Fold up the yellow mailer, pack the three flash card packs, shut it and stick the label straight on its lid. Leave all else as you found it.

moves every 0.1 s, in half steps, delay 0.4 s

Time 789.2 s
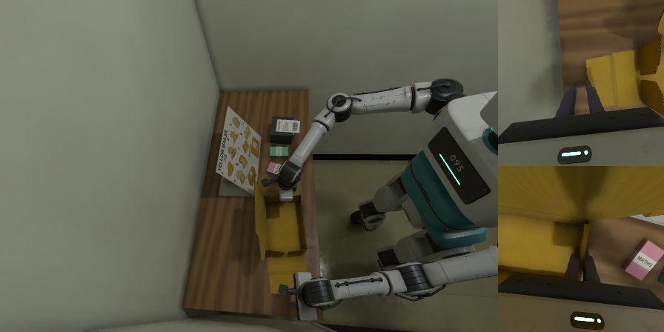C560 R504765355487599499499501600009e561680411 L507761257474596496497503600024e597714270

L498504500500500498500
hold
L494506499
L491512496
L489516493
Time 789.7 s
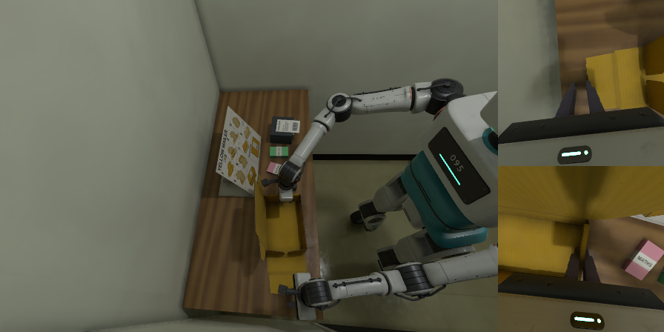C560 R504765355487599499499501600009e561680411 L508763258474596496497503600024e598715270

L487518493
L490516499
L493508513
L496506517
L496506515
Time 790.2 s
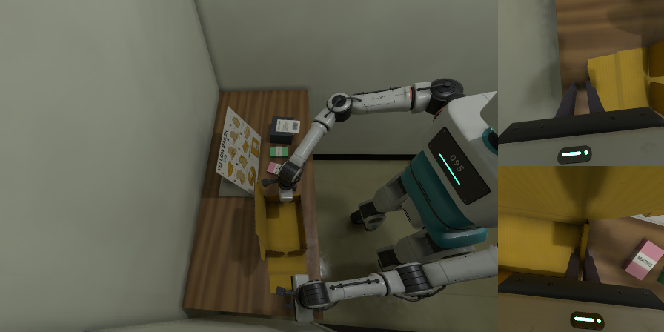C560 R504765355487599499499501600009e561680411 L506766256474597496497503600024e596713270

L497498514
L497484514504502501500
L496472515508504500500
L496466522515504500500
L495466528516504500500
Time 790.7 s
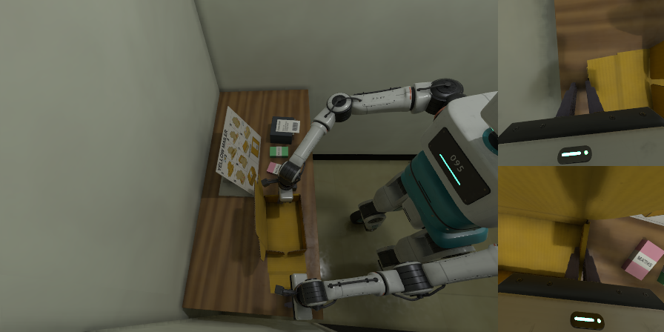C560 R504765355487599499499501600009e561680411 L506766257474597495497504600022e596713270

R502528507500498498500 L495468534519506499500
L495478542519506499500
L496496548516504500500
L498514549513504499500
L500534549511504499500
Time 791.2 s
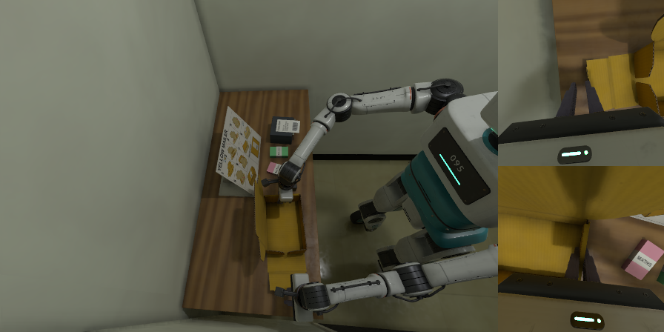C560 R504765355487599499499500600009e561680411 L505756260474596506500494600022e594710270

L499532543
L497508534504502499500
L497484536
L495466542504502499500
L496458548506502500533
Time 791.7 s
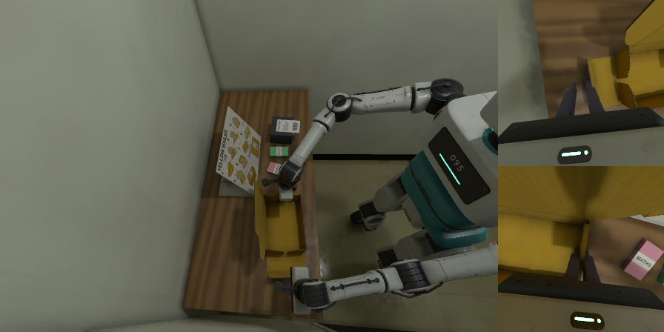C560 R504765356487599500498500600009e561680411 L505758271474595516503484599023e594712273

L496460557508502500500
L496472565508502500500
L495488567506502500500
L494502564
L496510557
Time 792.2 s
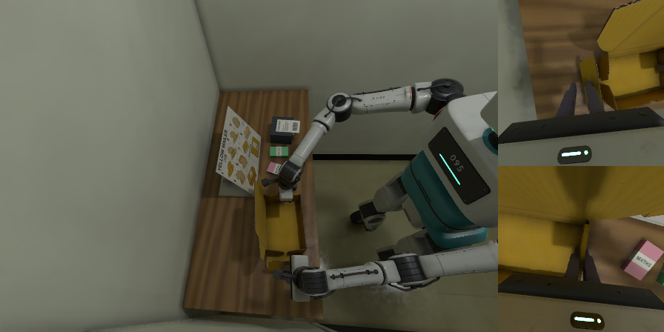C560 R504765356487599500498500600009e561680411 L505749282474594520504480598023e592710278

L496518548495498495495
L497530543487496484500
L499532527482496481500
L500526506479496486495
L500522494478496490500
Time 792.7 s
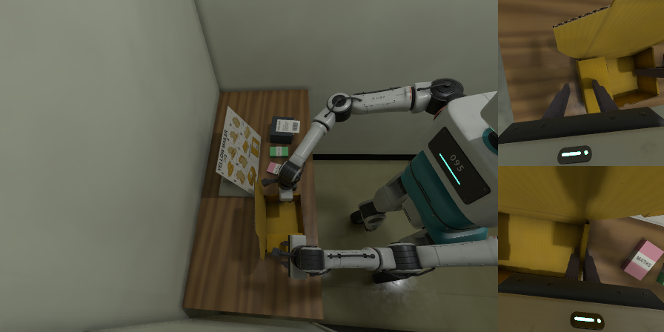C560 R504765356487599500498500600009e561680411 L504748298475594522504479598056e592709286

L499520489479496493495
L499524489485498494500
L497532489492500498495
L497536487496500499500
L497534489498500500495
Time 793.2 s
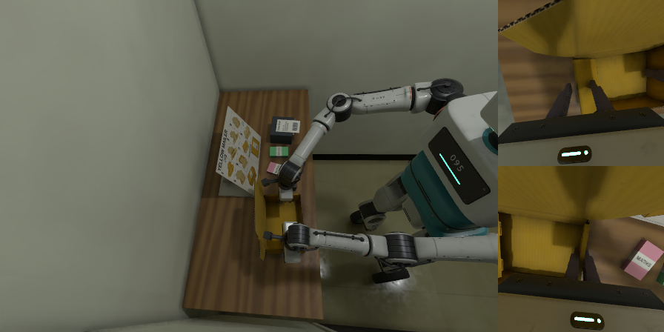C560 R504765356487599500498500600009e561680411 L505754300487599502499498600042e587700290

L497526495
L500518494498500500495
L498512493
L498510491499500498495
hold
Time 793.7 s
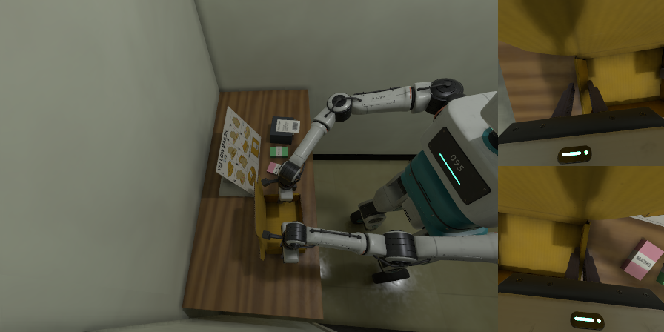C560 R504765356487599499498500600009e561680411 L505760299487599500499500600029e587700290

L498508491498500500495
hold
L499506489498500500495
hold
L497506487496500499495
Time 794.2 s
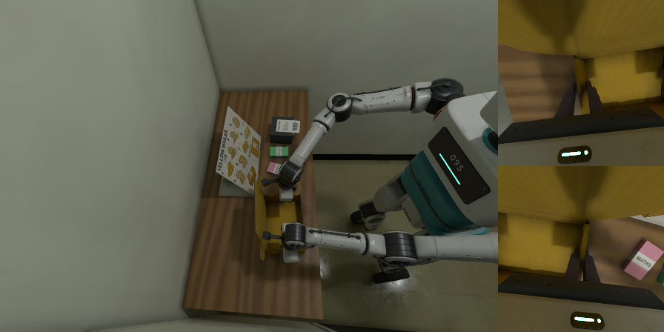C560 R504765356487599499498500600009e561680411 L505761300488599501499499600022e587700290

hold
L497504487496498499495
hold
L497504489
hold
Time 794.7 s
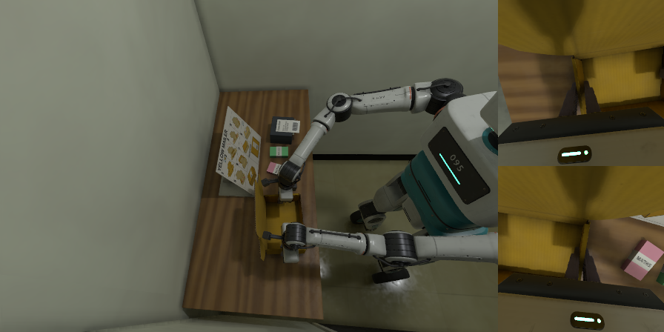C560 R504765356487599499498500600009e561680411 L505761300488599501499499600015e587700290

L497504489498500500496
L497504489498500500505
hold
R503526505500500498521 L496502491496500499505
R500518502
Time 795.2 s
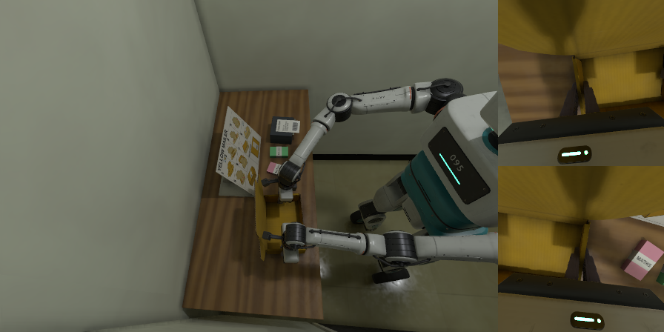C560 R504765356487599499498500600009e561680411 L505761300488599501498499600013e587700290

R492502498 L496502491498500500505
R492466498
R494422499500500500495
R501408494498498501495 L502502499500500500505
R507422487497494505500
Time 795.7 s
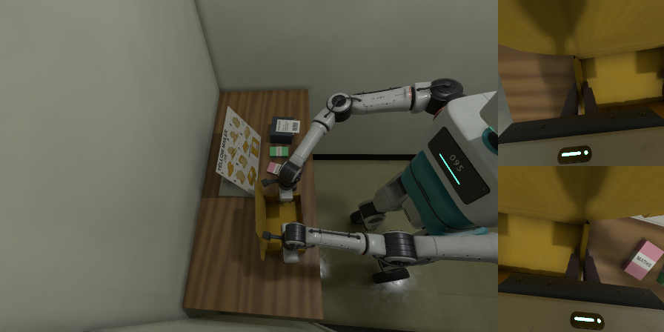C560 R503764356488599500498500600025e561680410 L504761299488599500498500600011e587700290

R511452472493488513500
R517480459489480520500 L500502500500500500505
R521494452486476523495
R521498450486476523500
R521496450486476523500 L500500502500500500505
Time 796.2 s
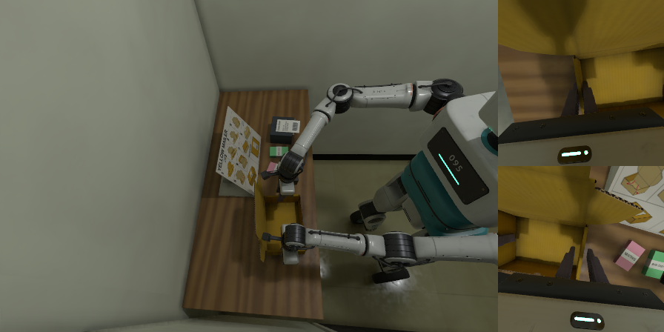C560 R504746352482598496493503600025e560671415 L504762298488599500498500600010e587700289

R524496448486476523500
R524496448485476525500
R523496450485476525495
R526494449486476523500
R526494449486476523495
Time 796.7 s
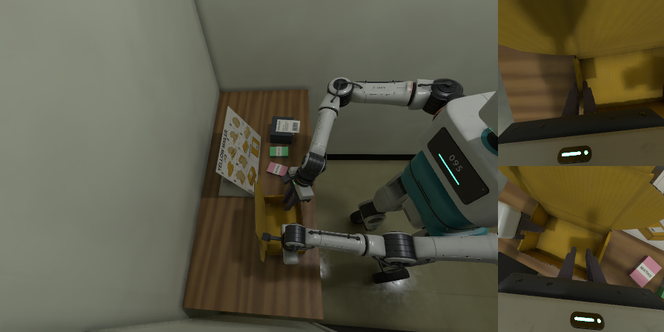C560 R510744338464590477469511594020e562673423 L505762298488599500498500600009e587700290

R526492449485476525500 L500500500500500500505
R526494449485476525497
R526494449486476523500
R526494449486476523497
R516498446488480522500
